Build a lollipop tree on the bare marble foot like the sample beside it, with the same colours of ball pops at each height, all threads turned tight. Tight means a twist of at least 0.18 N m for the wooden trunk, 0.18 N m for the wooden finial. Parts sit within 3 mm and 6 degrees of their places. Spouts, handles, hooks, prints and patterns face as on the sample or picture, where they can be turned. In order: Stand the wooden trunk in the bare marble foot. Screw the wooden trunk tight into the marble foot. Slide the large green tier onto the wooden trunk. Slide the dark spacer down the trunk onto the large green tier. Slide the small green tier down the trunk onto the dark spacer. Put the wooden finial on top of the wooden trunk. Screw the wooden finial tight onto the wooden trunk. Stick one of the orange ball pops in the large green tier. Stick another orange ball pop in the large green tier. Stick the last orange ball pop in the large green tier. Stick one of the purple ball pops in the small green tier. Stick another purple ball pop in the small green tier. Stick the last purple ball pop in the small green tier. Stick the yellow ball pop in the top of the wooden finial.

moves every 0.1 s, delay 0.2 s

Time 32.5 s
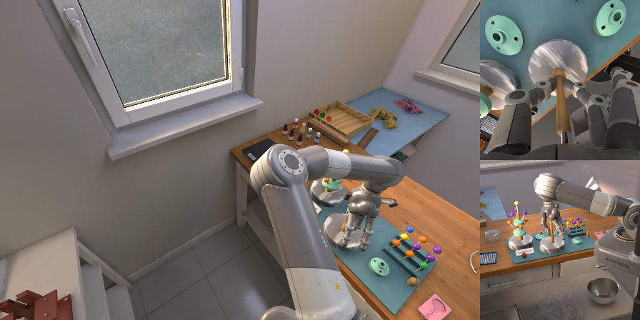C545 R609688357499600495466495406008t500483676i530600675m500514678r470598676e520588329

hold
Rt500505498m500493497
R499500499500496500500t500501500m500499500
R499500499500479500500t500498500m500502500
R499501499499461501500t500497500m500503500e505483495
R499501499499453501500t500496500m500504500
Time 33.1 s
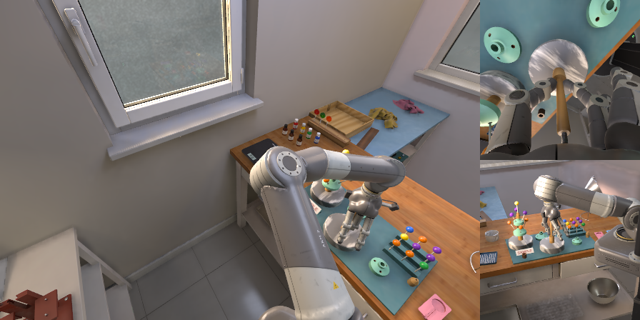C545 R609688357499600496461496408009t500483676i530600675m500515678r470598676e520589330

R499500499500451500500t500496500i500507496m500504500r500508496
R499500499500451500500i500514491r500516491
R500500499500452500500i500514491r500516490
R500500500500453500500i500513491m500501500r500512492e511477490
R500499500500452500500i500513490r500506495
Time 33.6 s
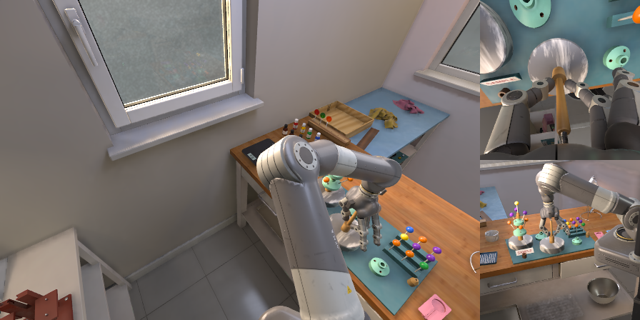C545 R609688357502600495544495410019t500478676i530605672m500520678r470605672e525576326

R500499500500452500500i500510492r500507495
R500500499500453500500i500507494
R500500500500453500500r500505496
R500499500500452500500r500505496e520481487
R500499499500452500500i500501499r500505496
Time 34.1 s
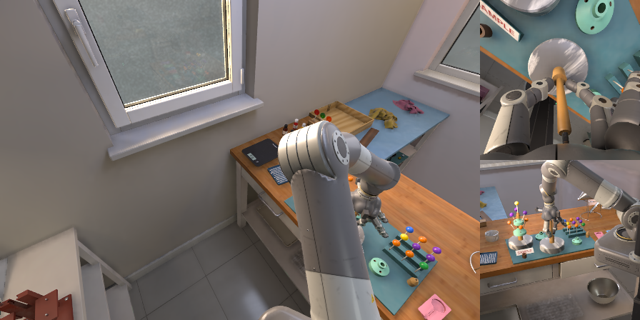C545 R609688357505600499598495481020t500477676i530623658m500520678r470615665e534563319

R500500499500453500500r500505496
R501500500500453500500r500505495
R501500500500453500500t500506500m500495500r500504496
R500499500500453500500m500494500e523490489
R500499500500456500500t500507500
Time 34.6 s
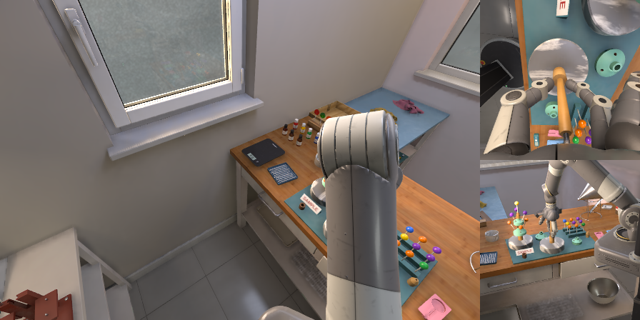C545 R609688357504600503574495567020t500477676i530623658m500520678r470621660e547553311

R500500500500473500500t500507499m500494499
R500500500500491500500t500502499m500498499
Rt500505498i500501499m500493497r500504497
Rt500508497i500497502m500487495r500500499
R500500500500504501500t500510496i500493506m500485494r500495504
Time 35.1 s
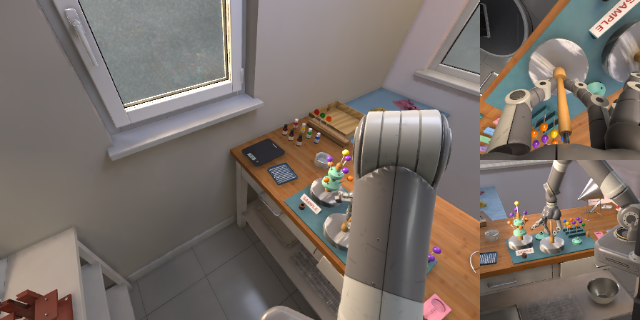C545 R609688357502600505521495598010t500483677i530623659m500516679r470620661e555549307

R500500500500521501500t500508496i500491507m500487495r500492506
R500500500500539500500t500507497i500493505m500489496r500492506
R499499500500547499500t500506497i500494504m500490496r500492506e473511513
R500499500500548500500t500506498i500494504m500491497r500492505
R500500500500548500500t500505498i500493504r500492505
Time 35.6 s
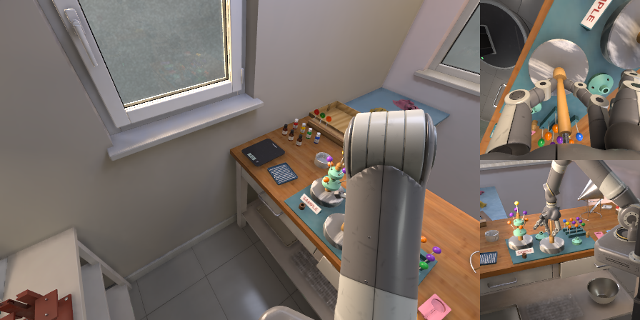C545 R609688357502600505551495586008t500483676i530613667m500515678r470614665e551551309

R500500499500548500500m500492497r500493504
R500500499500548500500r500494503e474520514
R500500500500548500500i500497502
R500500499500548500500i500497501r500496502
R500500499500547500500
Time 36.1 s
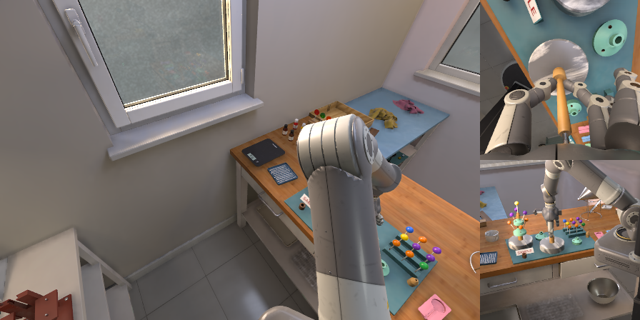C545 R609688357505600501599495511009t500483676i530604672m500515678r470604672e537559317

R500500499500547500500t500505498i500499500m500493497r500499500
R500500499500548500500r500501499
R500500499500548500500e486528513
R500500499500548500500
R500500499500548500500
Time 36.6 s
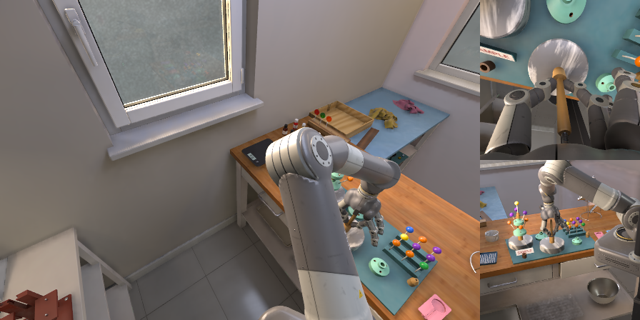C545 R609688357504600497568495427009t500483676i530601673m500515678r470600673e527572323

R500500499500547500500
R501500499500547500500
R500500499500545501500
R500500499500527501500
R500499499500508500500
